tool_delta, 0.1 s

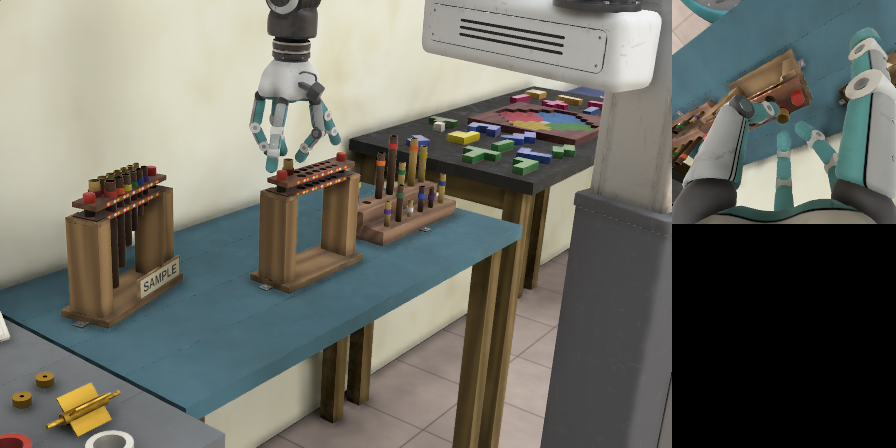R -59 388 1401, 0 100 0, -88 0 48, 29, tips 0 -23 147, 100 -32 140, 13 18 146, -13 18 146, -100 -32 139. Base. Camera 1223, 2 34 94, 100 -5 0

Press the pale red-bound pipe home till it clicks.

R500524496500500500518t500492500i512496491m505507500r495508500l489496491
